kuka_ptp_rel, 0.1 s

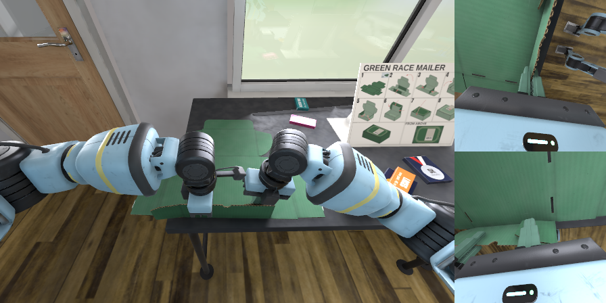R joints 82 28 -61 111 67 -98 71, 448 -76 47, 0 21 -98, 0 -98 -21, 0. L joints 106 24 -89 110 78 -90 -5, 430 56 52, 0 -1 -100, -100 0 0, 3. Torso joints 384. Base. Head 0 46. Camera 203 0 508, 70 0 -72, 0 -100 0

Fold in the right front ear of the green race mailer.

R: PTP_REL {A1 1.20, A2 0.79, A3 2.81, A4 -1.57, A5 2.85, A6 0.14, A7 -2.27}
R: GRIP(0.3)
L: GRIP(0.4)
